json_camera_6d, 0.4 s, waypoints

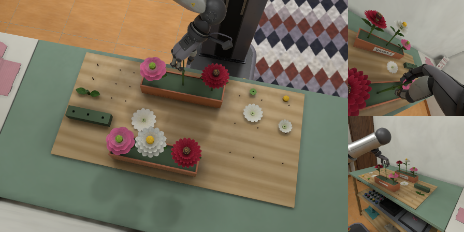R 32 -162 968, 1 32 95, -84 51 -16, 17, tips 14 23 105, 20 53 105, 5 53 104, -8 36 49. Base. Camera 1859, -1 -32 -95
{"arm": {"position": [0.032, -0.162, 0.968], "rotation": [0.535, 0.796, -0.282, -0.845, 0.510, -0.162], "gripper": 0.017, "thumb": [0.014, 0.023, 0.105], "index": [0.020, 0.053, 0.105], "middle": [0.005, 0.053, 0.104], "ring": [-0.008, 0.036, 0.049]}, "base": [0.000, 0.000, 0.000]}

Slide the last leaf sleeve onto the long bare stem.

{"arm": {"position": [0.000, -0.181, 0.912], "rotation": [0.572, 0.774, -0.274, -0.820, 0.545, -0.172], "gripper": 0.028, "thumb": [0.013, 0.019, 0.105], "index": [0.020, 0.060, 0.105], "middle": [0.005, 0.060, 0.105], "ring": [-0.008, 0.034, 0.055]}, "base": [0.000, 0.000, 0.000]}
